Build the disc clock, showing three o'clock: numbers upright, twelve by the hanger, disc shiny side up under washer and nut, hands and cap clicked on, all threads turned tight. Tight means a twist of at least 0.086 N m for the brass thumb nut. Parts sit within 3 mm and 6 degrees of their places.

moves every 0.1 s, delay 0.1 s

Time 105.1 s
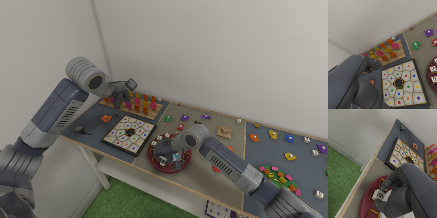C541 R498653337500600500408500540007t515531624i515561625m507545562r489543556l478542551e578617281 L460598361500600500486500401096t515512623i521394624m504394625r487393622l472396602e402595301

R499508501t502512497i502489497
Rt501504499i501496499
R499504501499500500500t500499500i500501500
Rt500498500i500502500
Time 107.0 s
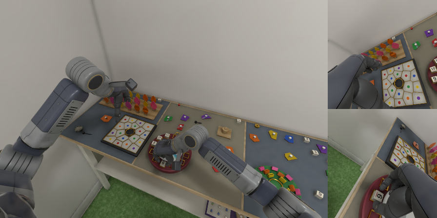C541 R498653337500600499408501540014t515526624i515567625m507543570r490540564l478540558e578617281 L460598361500600500486500401096t515512623i521394624m504394625r487393622l472396602e402595301

R499495502m499500502r500500501l501500501
Rm500500502
Rm500500502
Rl500499501
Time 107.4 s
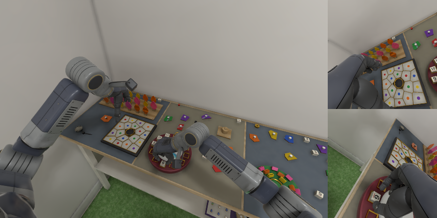C541 R498650337500600499408501540014t515526624i515567625m506543572r490540566l479540559e578616282 L460598361500600500486500401096t515512623i521394624m504394625r487393622l472396602e402595301

hold
Ri500501500m500501501
Rt500496501i500506501
Rt499485502i499518502
Rt500472501i500526501
Rt500468498i500530497
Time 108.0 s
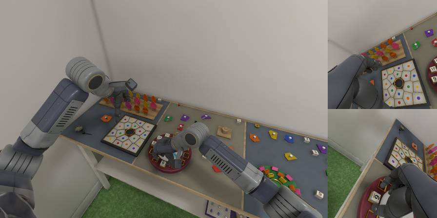C541 R498650337500600499408501540029t515517626i515579627m506544574r490540566l478539560e578616282 L460598361500600500486500401096t515512623i521394624m504394625r487393622l472396602e402595301

Rt501476497i501521496
hold
Rt500495499
Ri500501500
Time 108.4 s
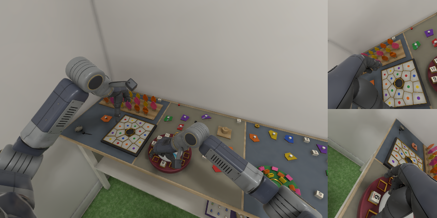C541 R498650337500600499408501540071t515488623i515605624m506544574r490540566l478539560e578616282 L460598361500600500486500401096t515512623i521394624m504394625r487393622l472396602e402595301

hold
hold
hold
R502499500500501500500t500504501i500496501
R507496498t500511502i500489502
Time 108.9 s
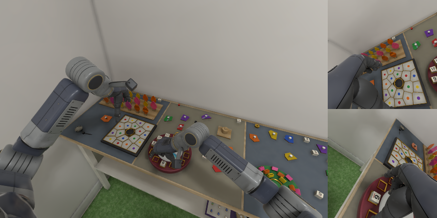C541 R498650337500600499409501540071t515488623i515606624m506544574r490540566l478539560e578616282 L460598361500600500486500401096t515512623i521394624m504394625r487393622l472396602e402595301

R519495493500503500500t500511501i500487501e519505481
R532496487501505500500t500512499i500486495e525510469
R545500481501506499500t500510494i500489490e528516454
R554502477500507499500t500511488i501487483e525518442
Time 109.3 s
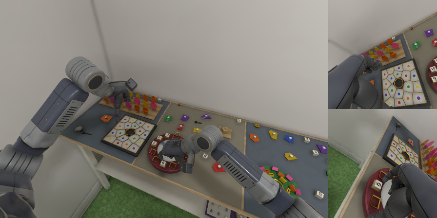C541 R509647332500600501411500546048t515502624i515588623m506544574r490540566l478539560e584618276 L460598361500600500486500401096t515512623i521394624m504394625r487393622l472396602e402595301

R558503476499507500500t501511484i501489487e520516437
R559504476499505500500t501510487i500497492e514513437
R560505477t500506493i500498498e510508440
R560505478499501499500i500499500e507503445
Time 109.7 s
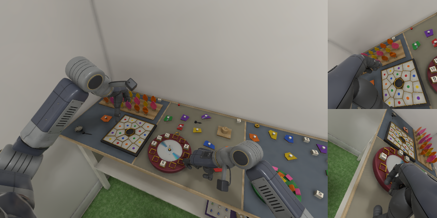C541 R535648321500600501416499553029t516516608i516577607m506544574r490540566l478539560e592625252 L460598362500600500486500401096t515512623i521394624m504394625r487393622l472396602e402595302

R561505478498500500500i501496500e507499452
R561505479498498500500t500503499i501494499m500500498r500500498l501501498e508495459
R562505479498496500500t500501500i500499500m500499500r500500501l501500500
R562504480497495501500i499502500m500500501r500500501
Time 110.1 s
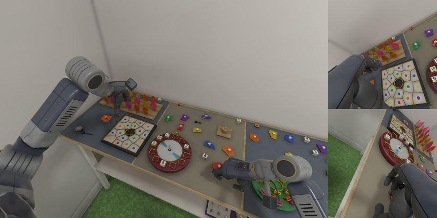C541 R561650311499600500415499553024t516519606i517572607m506544573r490540565l479539559e595625233 L460598362500600500486500401096t515512623i521394624m504394625r487393622l472396602e402595302

R562504480497495501500m500500501r500500501l500500501
R562504480498495501500
R562504480498495501500e517482484
R561504480498496501500e519480488
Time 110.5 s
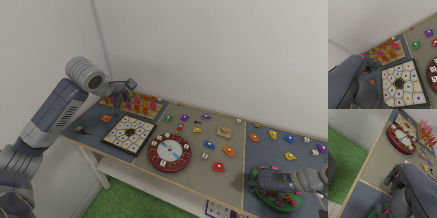C541 R588651302497600497411499546025t516519607i516575607m506544574r490540566l479539560e599620225 L460598362500600500486500401096t515512623i521394624m504394625r487393622l472396602e402595302

R560504480498498500500e517480490
R560504479498500500500e515481492
R560504477498503500500e514481493
R559504476499506500500e513481494
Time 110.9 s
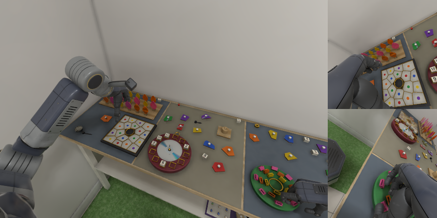C541 R615652292496600495410499545025t516519607i516575607m506544574r490540566l479539560e607612222 L460598362500600500486500401096t515512623i521394624m504394625r487393622l472396602e401595302

R559504475500509499500e512482495
R558504474500512499500e511483496
R557503473500516499500e510483496
R556503472501520498500e510483496
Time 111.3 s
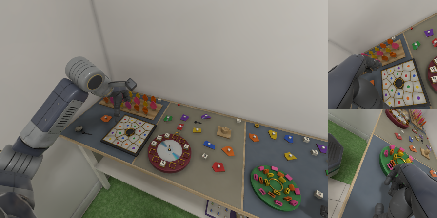C541 R641654280494600496419498558025t516519607i516575607m506544574r490540566l479539560e612605220 L459598362500600500486500401096t515512623i521394624m504394625r487393622l472396602e401595302

R556504470502524497500e508484496
R554504469502527497500
R547505472501526497500
R537506477501522497500
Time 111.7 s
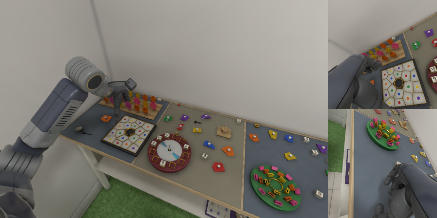C541 R666655267496600500445497583025t516519607i516575607m506544574r490540566l479539560e615599219 L459598362500600500486500401096t515512623i521394624m504394625r487393622l472396602e401595302

R523506485500515497500
R511505493499509498500
R503503498
hold
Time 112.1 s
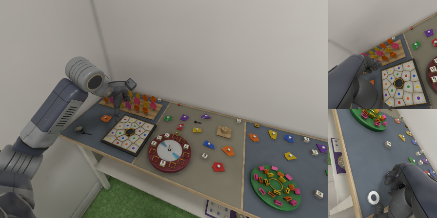C541 R676657261499600501463498593025t516519607i516575607m506544574r490540566l479539560e616596219 L459598362500600500486500401096t515512623i521394624m504394625r487393622l472396602e401595302

hold
hold
R496504501
R496509501
R495514502
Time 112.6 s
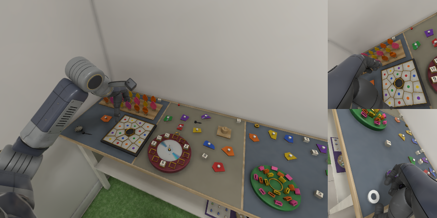C541 R676658261499600501462499593025t516519607i516575607m506544574r490540566l479539560e616596219 L459598362500600500486500401096t515512623i521394624m504394625r487393622l472396602e401595302

R495517502500500499500
R495514501
R496509501
R496504501
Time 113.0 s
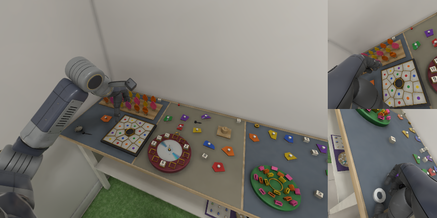C541 R676664261500600501462499593025t516519607i516575607m506544574r490540566l479539560e616598221 L459598362500600500486500401096t515512623i521394624m504394625r487393622l472396602e401595302

hold
R496499501500500500500t501504499i501496500
Rt502512500i502488501
hold
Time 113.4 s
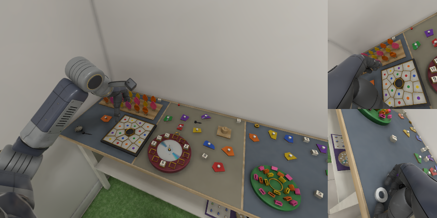C541 R676666261500600502462498593024t516519607i516574607m506544574r490540566l479539560e616598222 L459598362500600500486500401096t515512623i521394624m504394625r487393622l472396602e401595302

Rt501508500i500495500
Rt500498500i500498499
Rt499497498i500495498m500500498r500500498l500500499
Rt499498498i501494497m500500497r500500497l500500497
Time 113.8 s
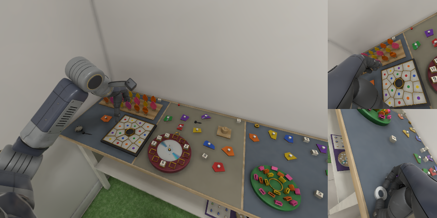C541 R676665261500600502462498593013t517527608i517567608m506544574r490540566l479539560e616598222 L459598362500600500486500401096t515512623i521394624m504394625r487393622l472396602e401595302

Ri501496498m500500497r500500497l501500497
Rt501505498i501495499m500500497r500500497
Rm500500497r500500497l501501498
Rm500500497r500500497l500500498
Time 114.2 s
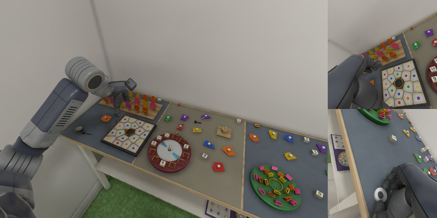C541 R676666261500600502462498593015t517524606i518564607m506544571r490540563l479539557e616598222 L459598362500600500486500401096t515512623i521394624m504394625r487393622l472396602e401595302

Rt499503498m500500497r500500497l500500498
R496499501m500500497r500500497l500500498
R496496501
R491493505500498500500i501493497m500500497r500501497l500501498
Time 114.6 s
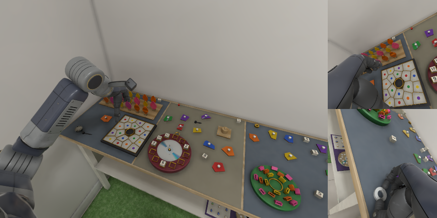C541 R676665261500600502462498593014t518526607i518565609m506544567r490540559l479540554e616598222 L459598362500600500486500401096t515512623i521394624m504394625r487393622l472396602e401595302

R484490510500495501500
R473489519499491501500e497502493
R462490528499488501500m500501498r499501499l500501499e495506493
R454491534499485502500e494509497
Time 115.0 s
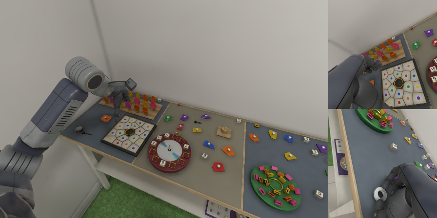C541 R670661266499600501455498589014t517526607i518565609m506544564r490541557l479541552e614600218 L459598362500600500486500401096t515512623i521394624m504394625r487393622l472396602e401595302

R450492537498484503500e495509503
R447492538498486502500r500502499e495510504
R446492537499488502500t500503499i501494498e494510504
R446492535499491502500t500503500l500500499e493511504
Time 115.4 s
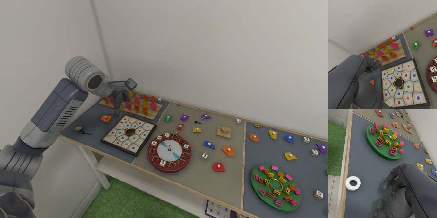C541 R649657281496600498437499577009t517528605i519559606m506545563r490542556l478542551e610606218 L459598362500600500486500401096t515512623i521394624m504394625r487393622l472396602e401595302

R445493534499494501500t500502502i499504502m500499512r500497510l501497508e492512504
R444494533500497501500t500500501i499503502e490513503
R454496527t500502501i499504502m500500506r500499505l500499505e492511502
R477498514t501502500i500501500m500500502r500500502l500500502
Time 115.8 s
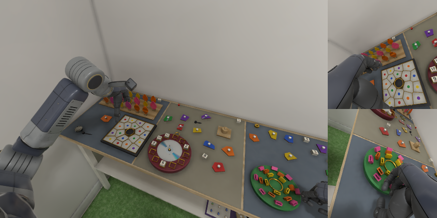C541 R625654295495600497429499571007t517530606i518560608m506543571r490540563l479539557e606612220 L459598362500600500486500401096t515512623i521394624m504394625r487393622l472396602e401595302

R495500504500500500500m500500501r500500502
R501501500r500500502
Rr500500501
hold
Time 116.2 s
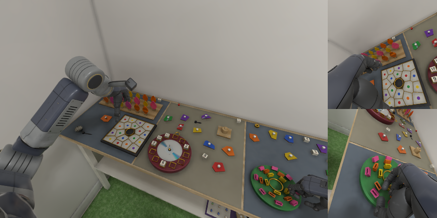C541 R619653298495600497429499571005t518532606i518561608m507543574r490540566l478539559e606613220 L460598362500600500486500401096t515512623i521394624m504394625r487393622l472396602e401595302

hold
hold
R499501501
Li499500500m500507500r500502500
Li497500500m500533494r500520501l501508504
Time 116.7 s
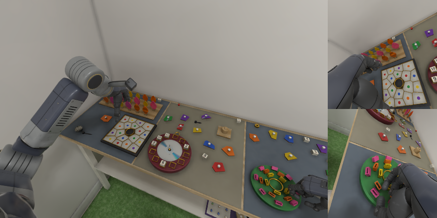C541 R620653298495600497429498571005t518532606i518561608m506543574r490540566l478539559e606613220 L459598362500600500486500401096t515512623i521394624m504394625r487393622l472396602e401595302

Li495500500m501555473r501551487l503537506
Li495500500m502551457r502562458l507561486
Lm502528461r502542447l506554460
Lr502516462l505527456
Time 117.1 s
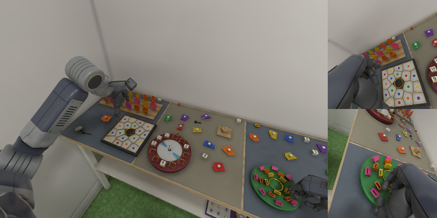C541 R620653298495600497429498571005t518532606i518561608m506543574r490540566l478539559e606613220 L459598362500600500486500401075t515512623i516395624m505448600r488445607l474435607e401595302

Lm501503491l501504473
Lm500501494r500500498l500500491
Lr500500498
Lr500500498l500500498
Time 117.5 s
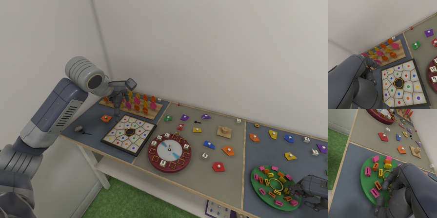C541 R620653298495600497429498571005t518532606i518561608m506543574r490540566l478539559e605613220 L459598362500600500486500401071t515512623i515395624m506457577r490461570l479461563e401595302

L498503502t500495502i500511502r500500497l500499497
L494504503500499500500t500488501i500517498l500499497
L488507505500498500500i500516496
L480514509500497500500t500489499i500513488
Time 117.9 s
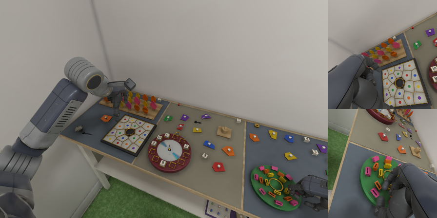C541 R620653298495600497429498571005t518532606i518561608m506543574r490540566l478539559e605613220 L458598362500600500487500401056t515504625i515409624m506457574r490460567l479461560e401595301

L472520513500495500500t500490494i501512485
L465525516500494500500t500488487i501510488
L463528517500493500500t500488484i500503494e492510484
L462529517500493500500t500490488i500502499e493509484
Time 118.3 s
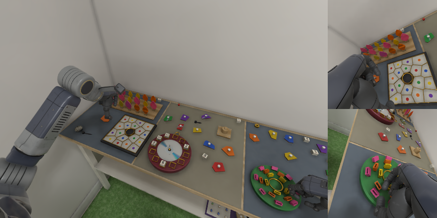C541 R620653298495600497429498571005t518532606i518561608m506543574r490540566l478539559e606613220 L445607367500600500495500400034t516489616i516424608m506457574r490460566l479461560e399600295

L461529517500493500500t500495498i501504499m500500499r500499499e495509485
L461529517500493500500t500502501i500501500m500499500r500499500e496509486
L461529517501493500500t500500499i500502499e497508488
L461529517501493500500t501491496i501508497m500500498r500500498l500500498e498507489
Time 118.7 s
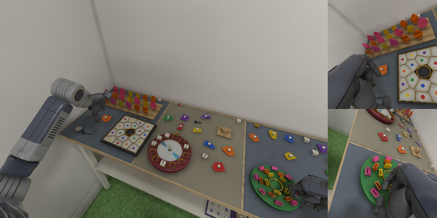C541 R620653298495600497429498571005t518532606i518561608m506543574r490540566l478539559e606613220 L429619374500600500505500400028t516484610i516426607m506456574r490460566l479461560e396605288

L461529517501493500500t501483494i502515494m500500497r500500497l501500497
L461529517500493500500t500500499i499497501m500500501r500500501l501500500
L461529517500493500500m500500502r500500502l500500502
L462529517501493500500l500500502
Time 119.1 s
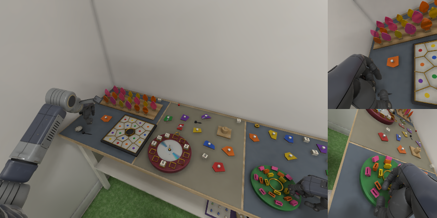C541 R620653298495600497429498571005t518532606i518561608m506543574r490540566l478539559e606613220 L412631381500600500516500401016t516475606i517432606m506456573r490460565l479461558e397607285

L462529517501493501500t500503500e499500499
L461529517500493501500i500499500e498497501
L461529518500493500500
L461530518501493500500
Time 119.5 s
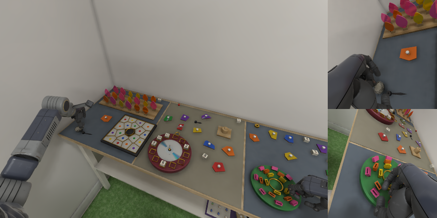C541 R620653298495600497429498571005t518532606i518561608m506543574r490540566l478539559e606613220 L395643387500600501526501404025t516481606i516425607m506456574r490460566l479461560e397607286

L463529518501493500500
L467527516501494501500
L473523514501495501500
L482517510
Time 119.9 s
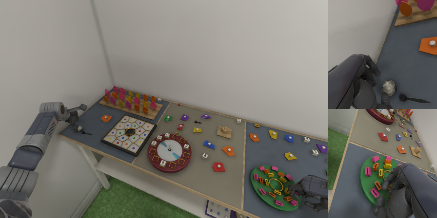C541 R620653298495600497429498571005t518532606i518561608m506543574r490540566l478539559e606613220 L381654393499600502536502407025t516481606i516425607m506456574r490460566l479461560e400604292

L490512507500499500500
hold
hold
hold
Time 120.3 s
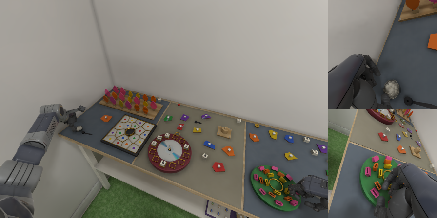C541 R620653298495600497429498571005t518532606i518561608m506543574r490540566l478539559e606613220 L378657395499600502537502407025t516481606i516425607m506456574r490460566l479461560e401603295

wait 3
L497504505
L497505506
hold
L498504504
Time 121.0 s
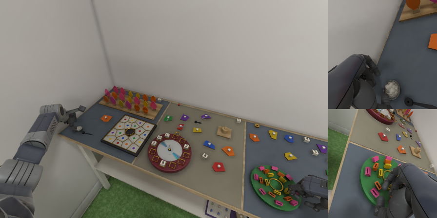C541 R620653298495600497429498571005t518532606i518561608m506543574r490540566l478539559e606613220 L377658395499600502537502407025t516481606i516425607m506456574r490460566l479461560e402602296

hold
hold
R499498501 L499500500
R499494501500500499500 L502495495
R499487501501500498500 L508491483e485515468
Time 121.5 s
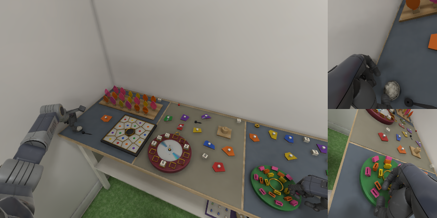C541 R620652298495600497429498571005t518532606i518561608m506543574r490540566l478539559e606613220 L377657395499600502537502407025t516481606i516425607m506456574r490460566l479461560e401603295

R498482501501500497500t499496500i499504500 L514489469
R498481500501500497500t498488501i498513500 L521490455499500499500
R499482500501500498500t499488501 L525491446
R499486501501500499500t499491502 L527492442e506530444
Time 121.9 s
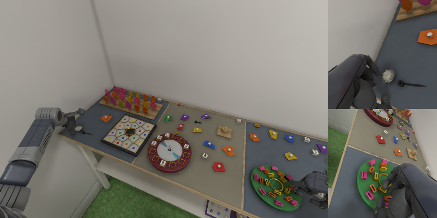C541 R620645298499600499429500571012t517528607i517566608m506543574r490540566l478539559e607611219 L384652381499600502537502407025t516481606i516425607m506456574r490460566l479461560e397611280

R499491502501500499500t500496500 L528492441498500499500
Rt500498499i500501500 L529492441
L528493442
Rt500500499 L525494446
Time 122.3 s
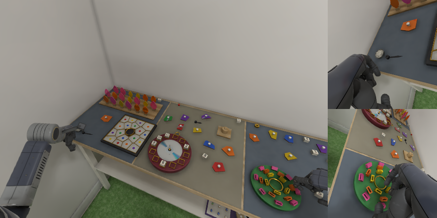C541 R620641298500600500429500571025t516519607i516574608m506543574r490540566l478539559e608610219 L396647355499600501538501407025t516481606i516425607m506456574r490460566l479461560e403624258

L522495453e548524470
L515498468e548520484
L508501482e540514495
L503502493e524507499
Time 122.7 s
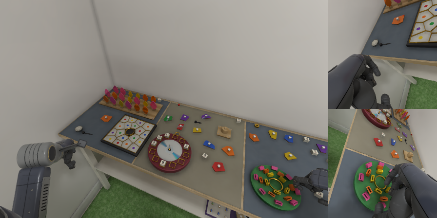C541 R620641299500600500429500571025t517519606i516575608m506543574r490540566l478539559e607610219 L406644335500600501538502407025t516481606i516425607m506456574r490460566l479461560e422634246

Le511503500
hold
hold
hold
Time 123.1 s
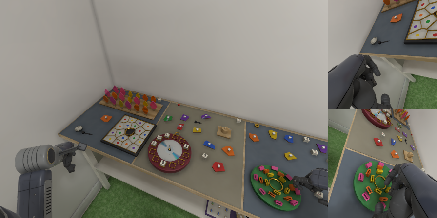C541 R619641299500600500429500571025t517519606i516575608m506543574r490540566l478539559e608610219 L407644333500600500538500407025t516481606i516425607m506456574r490460566l479461560e427636246

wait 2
R499500500
hold
L499502501
hold
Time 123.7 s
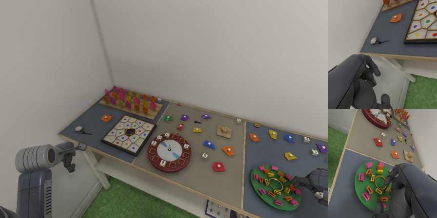C541 R619640298500600500429500571025t517519606i516575608m506543574r490540566l478539559e607610219 L407644333500600500538500407025t516481606i516425607m506456574r490460566l479461560e426636246

L499502502
B497502496
B488509485
B476519469
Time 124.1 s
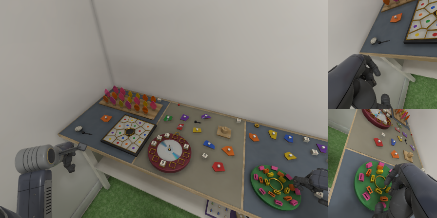C541 R619640298500600500429500571025t516519606i516575608m506543574r490540566l478539559e607610218 L407644333500600500538500407025t516481606i516425607m506456574r490460566l479461560e426636245

B465529456
B459534448
B458536446
B461533448
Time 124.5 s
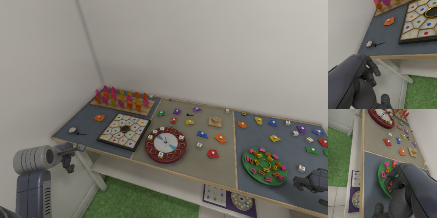C541 R619640298500600500429500571025t516519606i516575608m506543574r490540566l478539559e606610218 L406644332500600500538500407025t516481606i516425607m506456574r490460566l479461560e426636245

B468529455
B478520469
B489509486
hold
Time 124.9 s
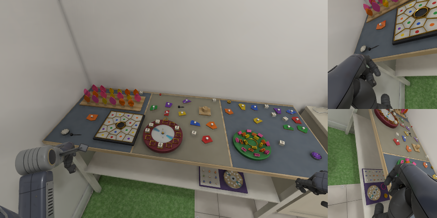C542 R623640295501600500429500571025t516519606i516575608m506543574r490540566l478539559e612610214 L411645330500600500537500407025t516481606i516425607m506456574r490460566l479461560e434636242

L502503503499500500500
hold
R499500500
hold
